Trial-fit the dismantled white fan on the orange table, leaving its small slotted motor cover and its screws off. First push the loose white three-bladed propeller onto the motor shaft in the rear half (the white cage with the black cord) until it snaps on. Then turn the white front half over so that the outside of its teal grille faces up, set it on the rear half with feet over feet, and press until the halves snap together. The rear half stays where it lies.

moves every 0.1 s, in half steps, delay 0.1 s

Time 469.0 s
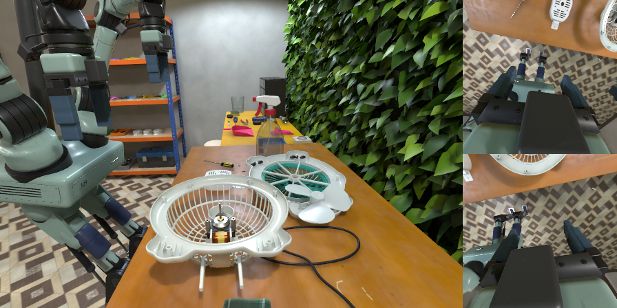C519 R432528364500600500500500400094e362450384 L445510443500600500500500400094e392454497

hold
R500502500 L500502500
Re503488500 Le500486503
Re507476498 Le503472505
Re511462499 L500500500e507456508
Re514456498 Le509448507
Re515456497 Le511448506
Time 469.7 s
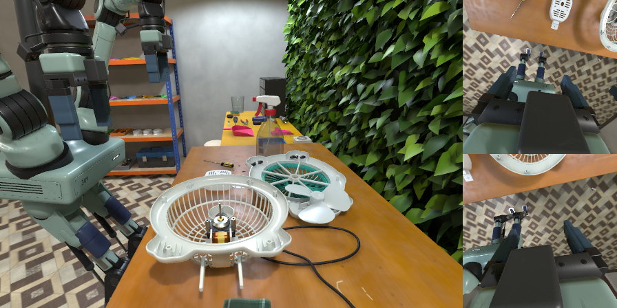C519 R432528364500600500500500400094e363447384 L444510443500600500500500400094e393451497

R500500500e512464497 L500500500e509456505
Re508476499 Le508472503
hold
hold
hold
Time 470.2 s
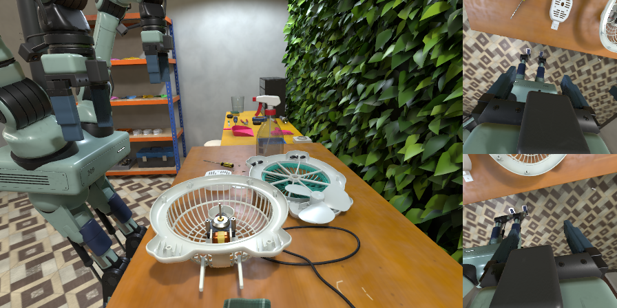C519 R432528364500600500500500400094e366440384 L445510443500600500500500400094e394443498

hold
hold
hold
R544512509501504493460
R585524518501508486460
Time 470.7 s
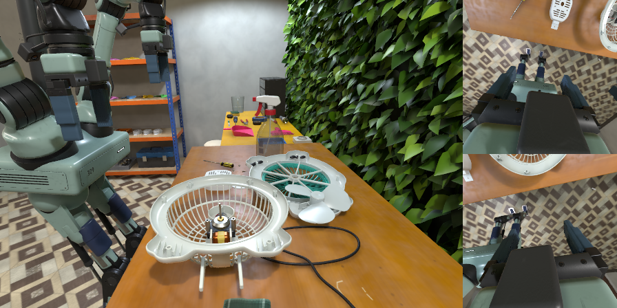C519 R432528364500600500500500400091e366441384 L445510443500600500500500400094e394443498

R623536525502510478471
R636540528501510476500
R639540527501510476500
R637538529501512476500
R640538528501512476500
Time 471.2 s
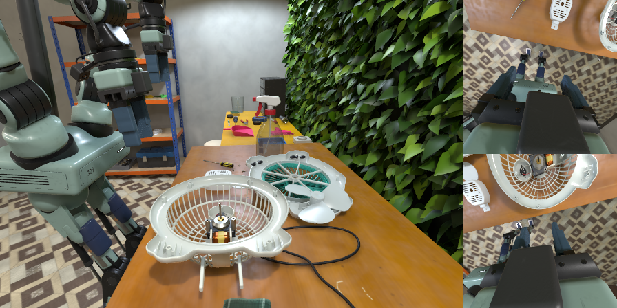C519 R456535369513599500493501400047e379444379 L445510443500600500500500400094e394443498

R640538528503512474500
R640538528503512474500
R640538528503512474500
R640538528503512474500
R639538527500512474500
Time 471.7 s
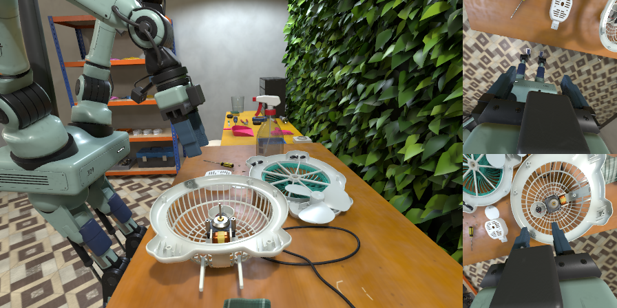C519 R483542374529596500485505401047e397452376 L445510443500600500500500400094e394443498

R639538527500512474500
R640538528500512474500
R640538526503512474500
R640538526503512474500
R638538524503512474500
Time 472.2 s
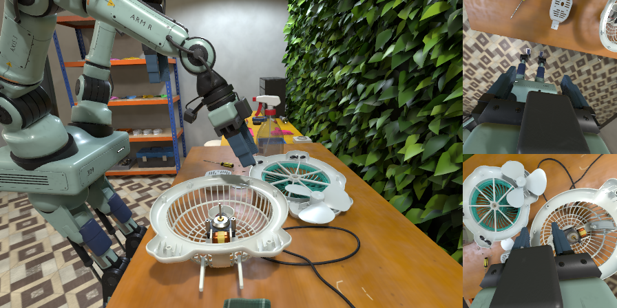C519 R508550379543590498479508403047e415464379 L445510443500600500500500400094e394443498

R638538524500510474500
R632542519500510477500
R626548515500508480500
R613558502501506486500
R596564494500504490500
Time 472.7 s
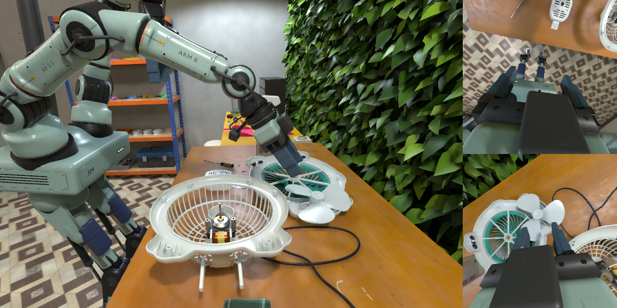C519 R537559384557582495473513404047e432482386 L445510443500600500500500400094e394443498

R563550488
R533530490
hold
hold
hold
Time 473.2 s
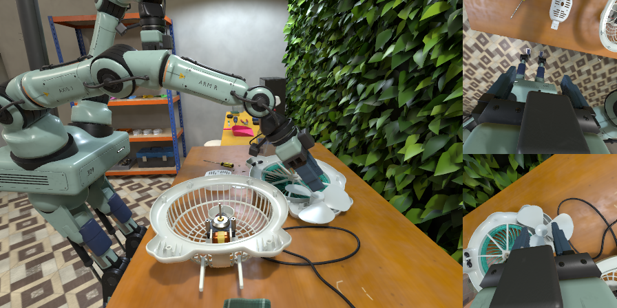C519 R547567383559580495473514405047e440501390 L445510443500600500500500400094e394443498

hold
R513524500
R523546500
R522562502
R513558503
R506538502
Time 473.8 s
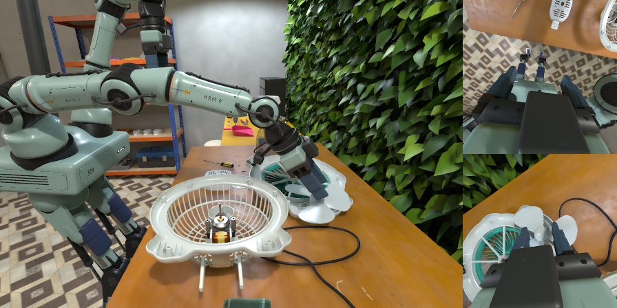C519 R550573383559580495473514405047e442511392 L445510443500600500500500400094e394443498

R502520501
hold
R500502500500500500460
R500502500499500502460
R500500500499500502468
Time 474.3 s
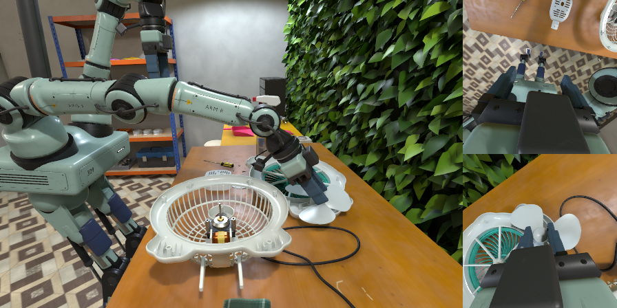C519 R550577383559580494473514405032e442516394 L445510443500600500500500400094e394443498

hold
hold
hold
R498466496
R495430491
R483390486
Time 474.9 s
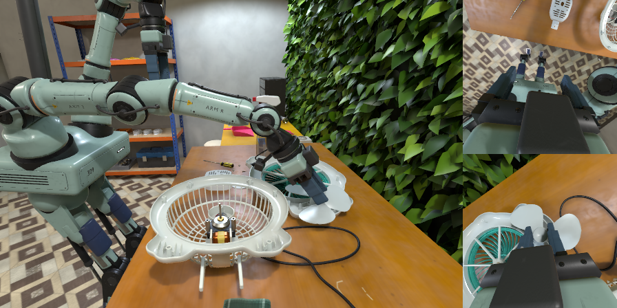C519 R550576383559581494472513405032e442516394 L445510443500600500500500400094e394443498

R464378487
R439384480498502499500
R413402472496502499500
R390436459493504499500
R373468451490504500500
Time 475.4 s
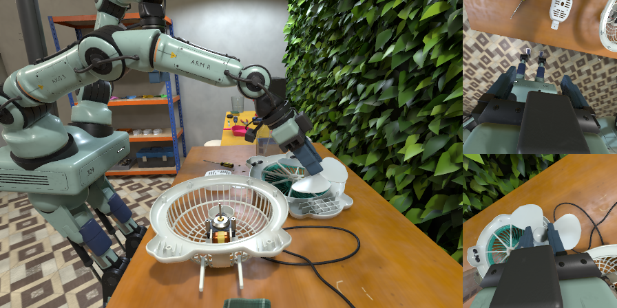C519 R543554380560580493472512405032e435489388 L445510443500600500500500400094e394443498

R364492447490506500500
R362500446490506500500
R362502446490506500500
R362502446490506500500
R367508447488506499500
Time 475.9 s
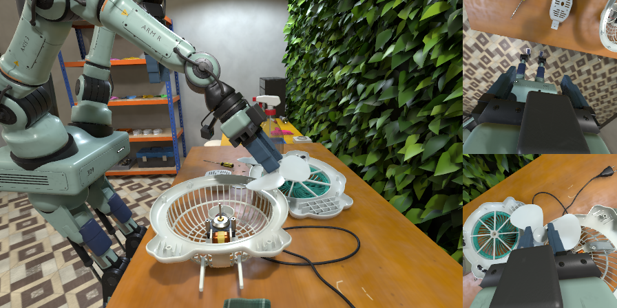C519 R517550369561578485469506405032e419464386 L445510443500600500500500400094e394443498

R374516450490506500500
R403534462
R434546474494504501500e517500556
R465540486497502500500e527510544
hold
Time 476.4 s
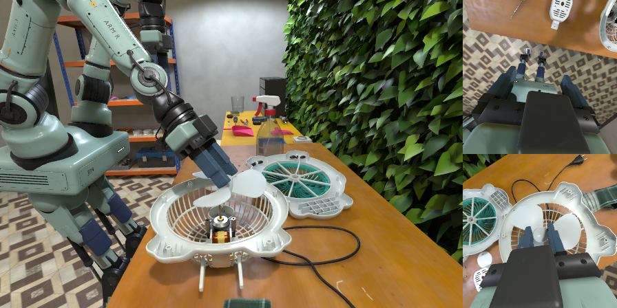C519 R495554361561577479466501406032e412455394 L445510443500600500500500400094e394443498

R497508498
hold
hold
R500500500
R499502502
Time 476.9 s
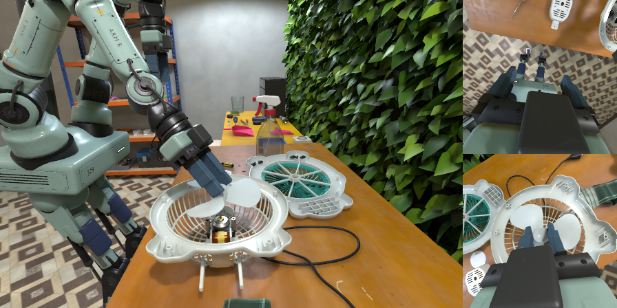C519 R493557360560576478465500406032e415456398 L445510443500600500500500400094e394443498

R499506504500500503500
R499510504
R500512503
R500512500
R500516500
R498516499
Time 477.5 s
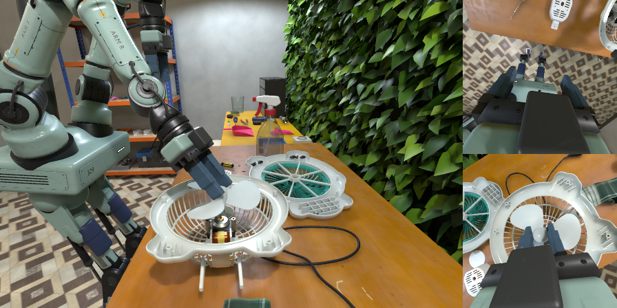C519 R493559360559577478465500406032e415457398 L445510443500600500500500400094e394443498

hold
hold
hold
hold
R500514500
R500528500
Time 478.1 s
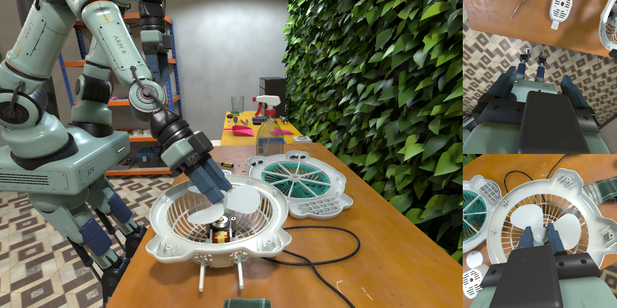C519 R493561360560577478465500406032e417458399 L445510443500600500500500400094e394443498

R500534500
R500530500
R500524500
R499528502
R499530502
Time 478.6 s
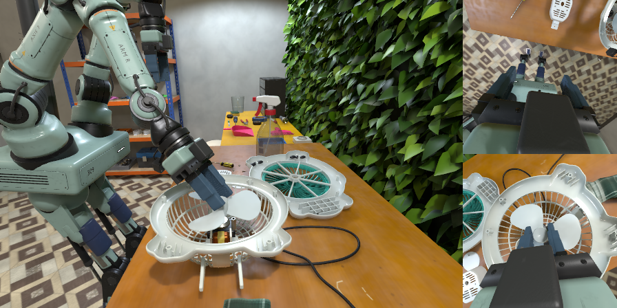C519 R493564360560577478465500406032e420461401 L444510443500600500500500400094e394443498

R499528502
R500518500
R500510500
R500500500
R500492500
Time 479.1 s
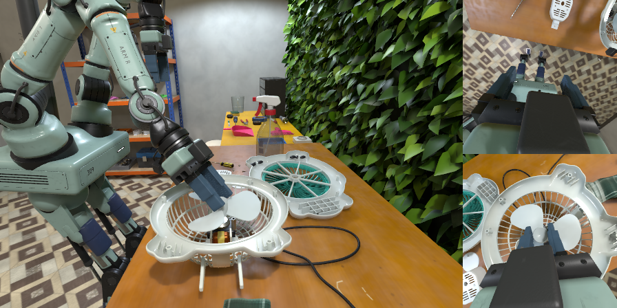C519 R493565360561576477465500406032e421461402 L444510444500600500500500400094e394443498

R500490500
hold
hold
hold
hold
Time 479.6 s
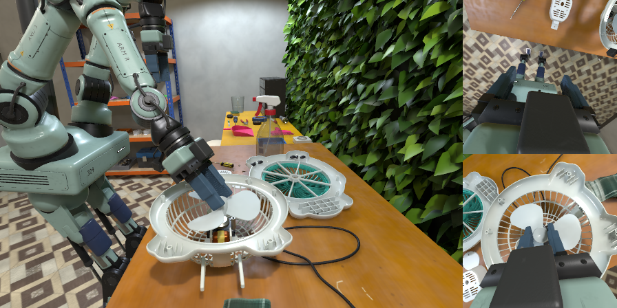C519 R493564360559578478465500406032e419460400 L445510443500600500500500400094e394443498

hold
hold
R499496502
hold
R499500502 L507508501501500493468
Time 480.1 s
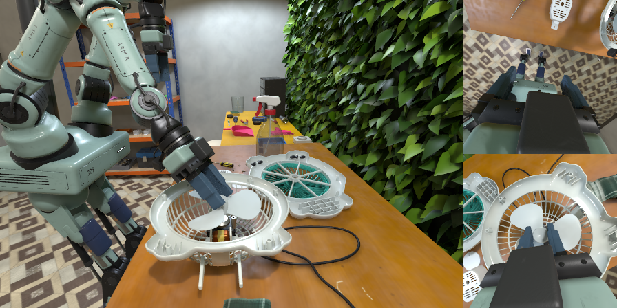C519 R493564360559577478465500406032e419460400 L445510443500600500500500400094e394443498

R499506502 L523522500499502479500
R499508502498500499515 L540536501497504465500
R498506499 L550544501496504454500
R496488502500502500500 L556546500495504451500
R495456506504504501500 L555546498497506449500
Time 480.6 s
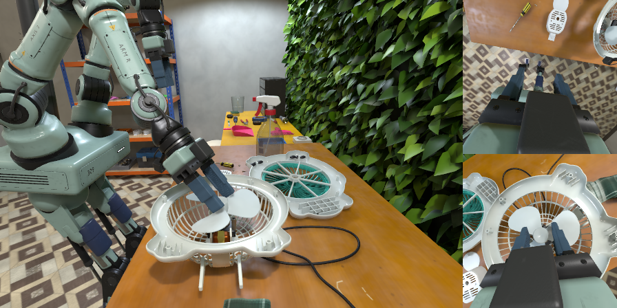C519 R493565360560577478465500406047e420461401 L450514443515599499498499400062e393442500

R495436519510510503475 L555546498497506449500
R497442536521520506500 L555544498497506449500
R503464551528528507500 L554544499495506448500
R509486560535534507500 L555542498497506449500
R512498563535536507500 L552542498497506449500
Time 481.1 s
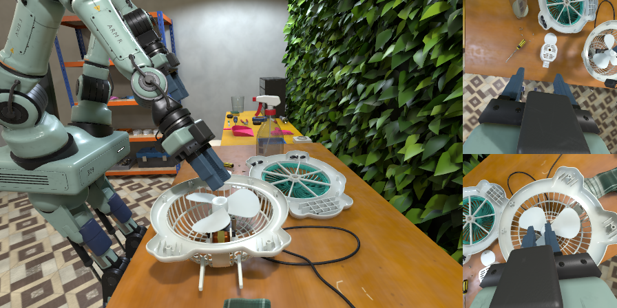C519 R492556365556580479457507410022e412454395 L461523443548588496495499400062e391441499

R512502565538536507500 L551542497495506451500
R511504564538536507500 L550542498495506451500
R511504567538536507500 L550542498495506451500
R511504567535534507500 L549542495497506449500
R511504567535534507500 L551540494495506448500
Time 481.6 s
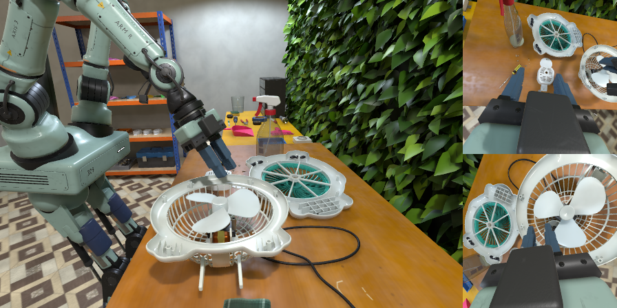C519 R495556377548587487436525428022e411455391 L472532443574566492491499400062e394442491

R512504565535536507500 L549538493495506448500
R512504565538536507500 L549538493494506449500
R514504567538536507500 L541532494493506457500
R512504565538536507500e512514494 L525522494495506471500
R511502567536536506500
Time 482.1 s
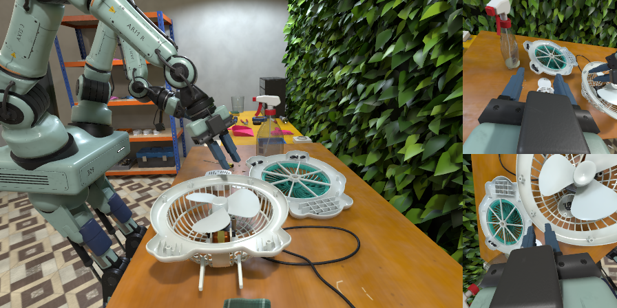C519 R497557391542591499419537454022e414457392 L482540443592537489487500401062e408452479

R511502567536536506500 L503502500
R513502568535534507500
R515504568537534508500
R518512568537534508500
R521524567536534506500
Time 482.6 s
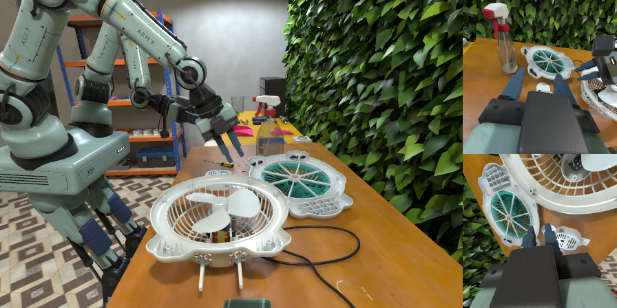C519 R500557404539591511410540485022e417459393 L483541442594531486486500401062e411455477

R526544564532530505500
R532570550520522503500
R530578536512512501500
R521560519
hold
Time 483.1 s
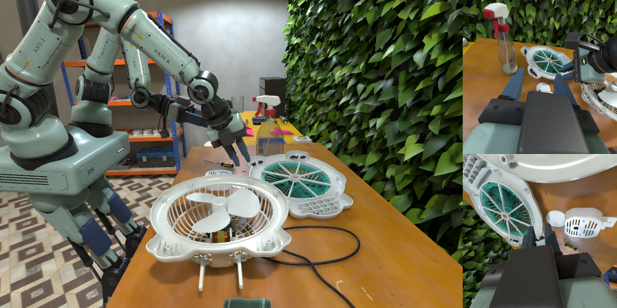C519 R504565415539590521408538509022e424467395 L483541442594531486486500401062e411455477

hold
hold
R500500500
R502502501
R508516503
R515534507
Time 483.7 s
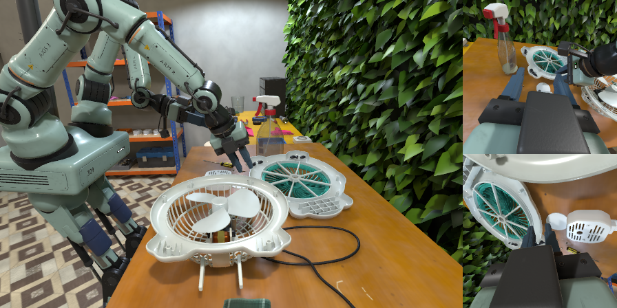C519 R506571417539589522408538510022e426470395 L483541442594531486486500401062e411455477

R521550512
R524556511
R518542509
R511524506
R505508504500500500500
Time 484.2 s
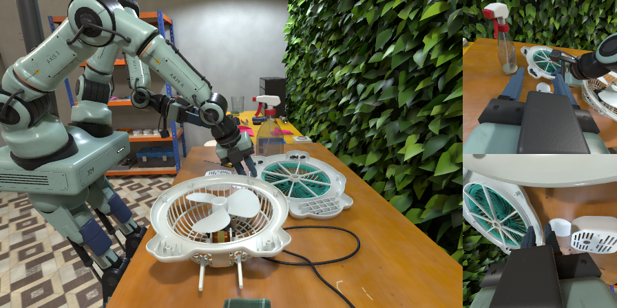C519 R510579418539589522408538510022e431477396 L483541442594531486486500401062e411455477

R500502503500500500478
R500502500
hold
hold
hold
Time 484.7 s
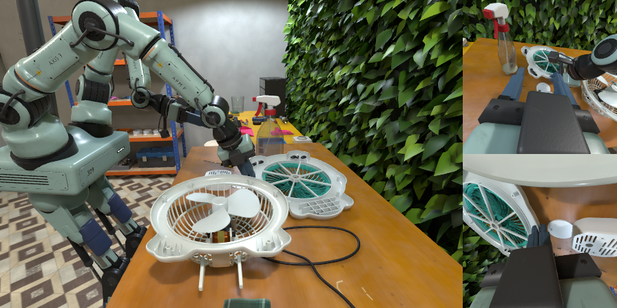C519 R510580419539589521408538510005e432478397 L483541442594531486486500401062e411455477

R500500500502500501500
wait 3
R500458503512500501500
R503414505523500500500
R505376507533500500500
R506360505535500497500
R501358506540500498500
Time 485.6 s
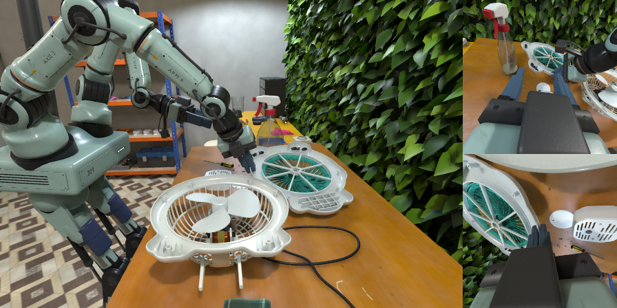C519 R511570420538588530408536513005e429474392 L483541442594531486486500401062e411455477

R496362505541500496500
R486372502545500497500
R476386499546500496500
R465402496549500495500
R458414492549500495500e447490428
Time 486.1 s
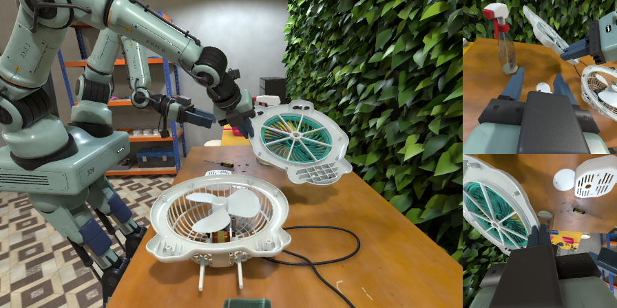C519 R509544420539575553408531523005e419468380 L483541442594531486486500401062e411455477

R452426490549500495500
R450432486549500495500
R447438487549500495500
R447438487551500494500 L502500494500498497500
R445440485551500494500 L513504470498496486500
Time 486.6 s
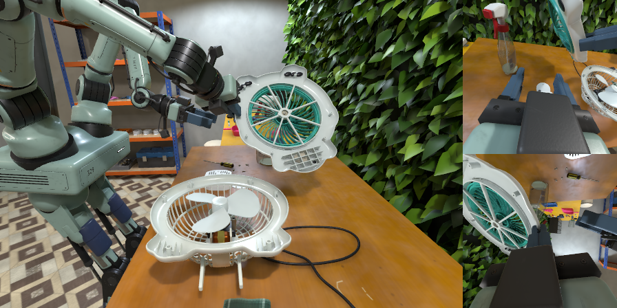C519 R500529418540552575408524533005e409466367 L483541442594531486486500401062e411455477

R447438484551498494500 L528510438498492470500
R445440482549498495500 L538516413498490460500
R446440481549498495500 L541518402497488455500
R446438481549500495500 L539516401496488454500
R445438482549500495500 L539516401497488452500
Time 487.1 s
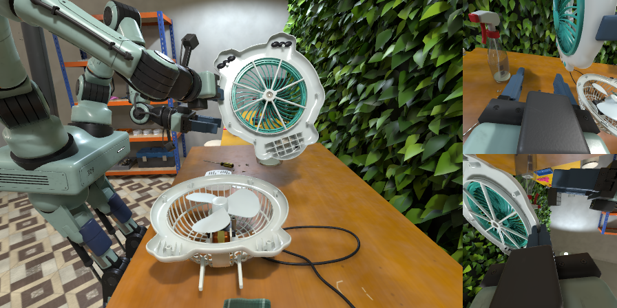C519 R489517415541522588409514539005e400466359 L488543431599513491491501400062e416466462

R445438480549500495500 L539516401497488452500
R448442479548500494500 L535516406497488455500
R462456483536500496500 L523512432497492468500
L512506461498496480500
hold
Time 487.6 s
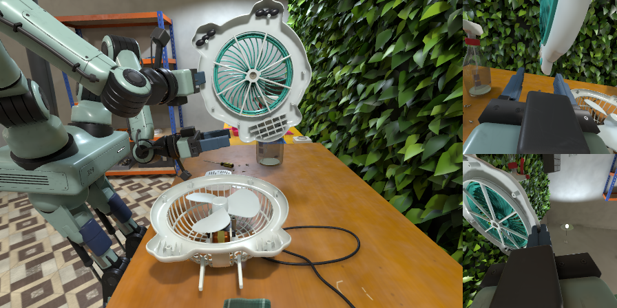C519 R479506411542492590409503542005e394465355 L496546412598483499499500400062e418491443

hold
R499500502
hold
R499500502500500497500 L512498501500500503500
L536496506501498506500
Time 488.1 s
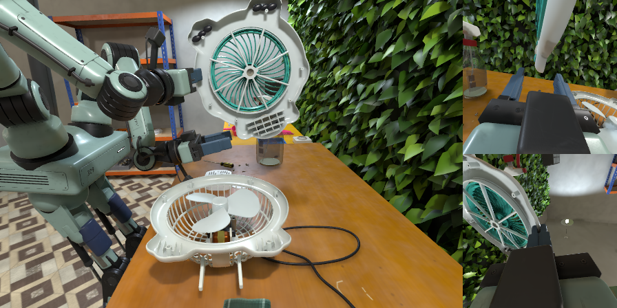C519 R477504411542489590409502542005e393466355 L497546410598479500500500400062e418494442

L561490507502496507500
L576488506
L580486504
L582486503
L567488502
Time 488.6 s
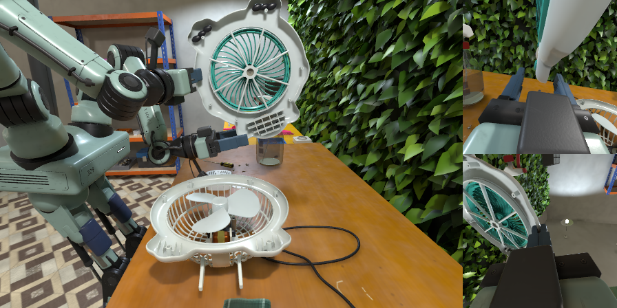C519 R477504411542489590409502542005e393466355 L509544411598482501502501400062e421495444

L543492500
hold
hold
L500498500500500500460
L500500500500500500460
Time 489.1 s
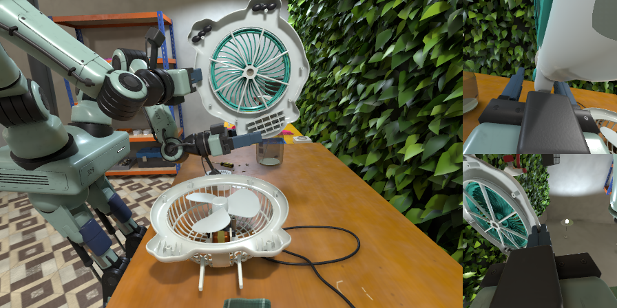C519 R477505411542489590409502542005e393466355 L516543411598482501502501400062e424497446

L500500500500500500460
L500500500500500500473
hold
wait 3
R500500500498498499517
hold
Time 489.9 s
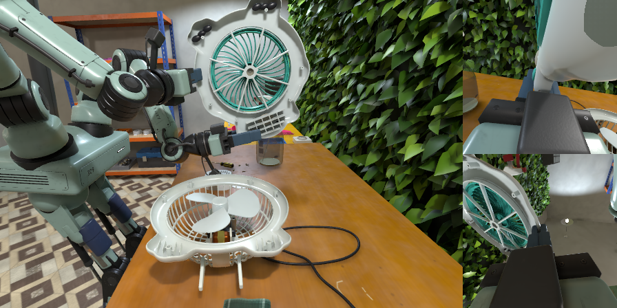C519 R477504411542488590409502542005e394466355 L516543412598482502502500400025e424497446

hold
hold
R490502477
R472506438497500500500
R455508399488496499500 L493500499509498502500
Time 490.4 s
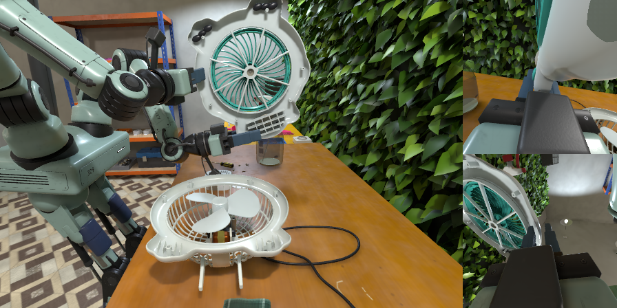C519 R477504411541488591409503541022e394466355 L516543412598482501502501400025e424497446

R442506376478490496500 L480504497522496504500
R440502369467482494500 L465506496538492507500
R438500368459478494500 L458508495545490507500
R438498368457476494500 L455508496549488508500
R440498369457476494500 L457508494549488508500
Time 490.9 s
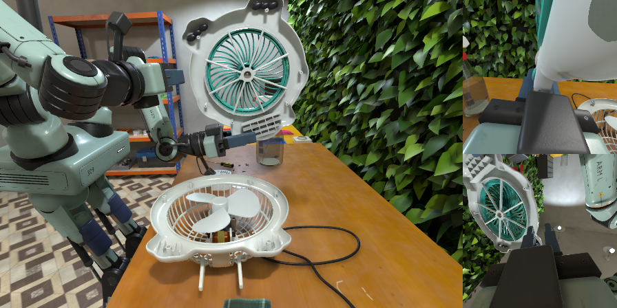C519 R467505388534501594407511534022e388464354 L512544411599485502504517402025e421495444

R447502385455476493500 L457508494549488508500
R457506408455476493500 L457508494549488508500
R467510431455476493478 L455508496548488510500
R475512450455476493500 L455508496548490510500
R482516461453476491500 L455508496548490510500
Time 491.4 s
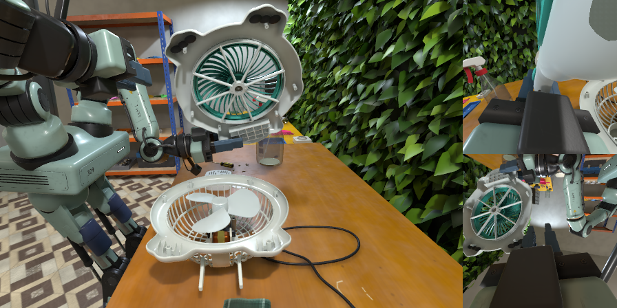C519 R457506367520529594404523513010e387465353 L503546410599490505510550414025e416491440

R485516468453476491500 L455508496549490508500
R487518472453478491500 L455508496549488508500
R488516476455478493500 L455508496549488508500
R490516477454478494500 L455508493549488508500
R493516479454476494500 L456510491549488508500
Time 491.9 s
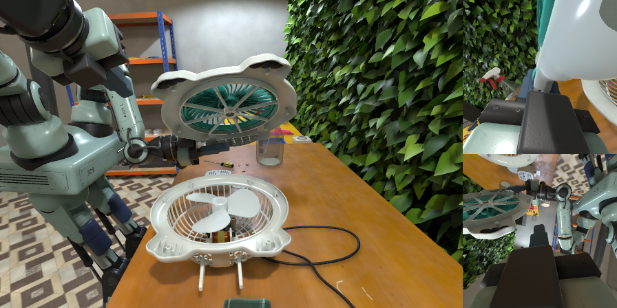C519 R454509360508556582405529490000e389463355 L494547409599494510511577438025e410489436

R494518478452476493500e498482519 L457514487549490508500
R494516478453476491500 L459522481548490510500
R493516477453476491500 L462530470548490510500
R493516477453476491500 L466542459548488510500
R494514478455476493500 L474542459541490506500
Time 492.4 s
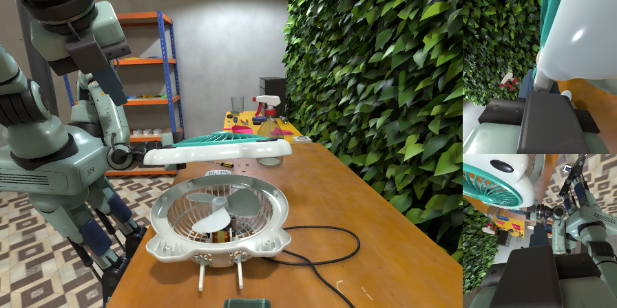C519 R453512356500577563409527468000e389460359 L486550407599495515509594466025e404491431

R494514478455478493500 L484530472
R495510481462482493500 L491514485
R497506488475488496500
hold
hold
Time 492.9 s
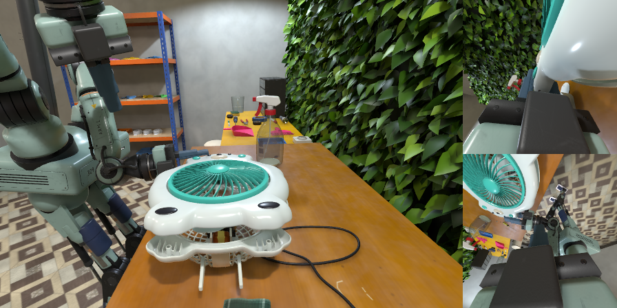C519 R452515352497593536417518447000e387454365 L482556401598496519507599488024e402498427

hold
hold
R529522508491496498500 L501508498500500500500
R559546516482492496500 L502516497503500500500
R587566522475488496500 L502524494
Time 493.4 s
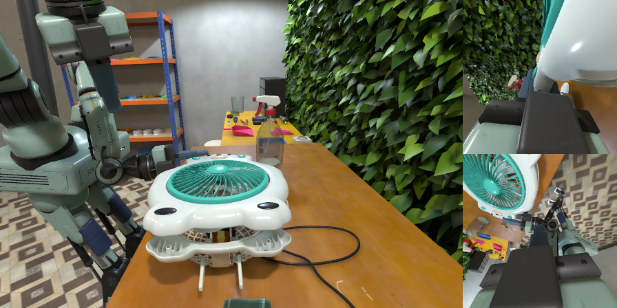C519 R452516351497594534418517446000e387454365 L482556401598496519507599488024e401498427

R597572525474486495500 L503526492504502498500
R600572525472486493500 L502522494
R599572526472486493500 L501520498
R600572525472488493500 L500512500
R597574525474488495500
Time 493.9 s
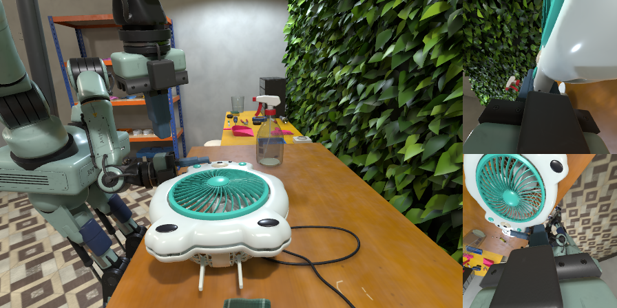C519 R470529356497599517424509436000e399462363 L482561400598495518507599491024e402503426

R590576522477490494500
R578576520479490494500
R560578514485494496500
R544578512e543548503
R525568507e528540497 L500502500
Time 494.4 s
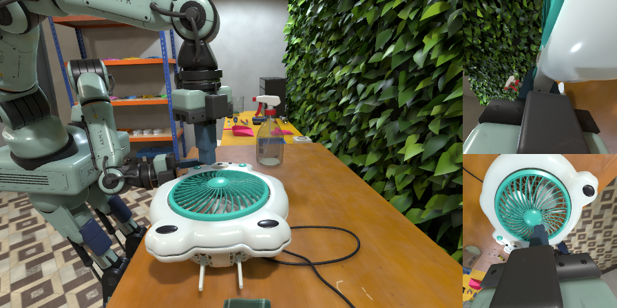C519 R487544360500600501429501430000e414472366 L482562400598495518507599490024e402504426

R512554504 L500504500
R504542501
R500536500
R500532500
R500528500
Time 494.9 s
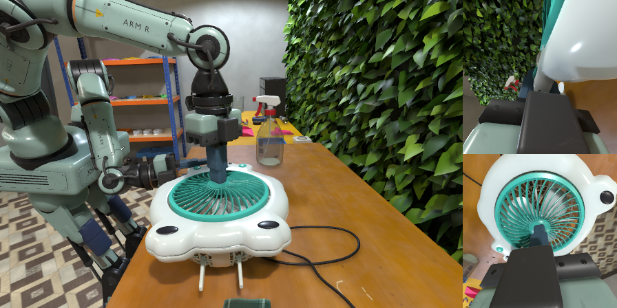C519 R491553361501600500429500430000e418477365 L482562400598495518507599490024e402504426

R500508500
R500486500
R500464500 L501496498
R500444500 L501490498
R500448500 L500488500
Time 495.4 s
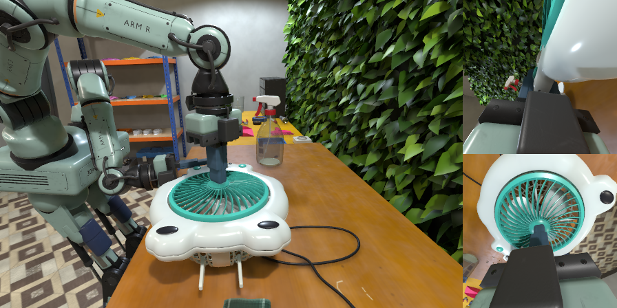C519 R490553361500600500429500430000e418477366 L482562400598495518507599490024e402504426

hold
hold
R500496500
hold
hold
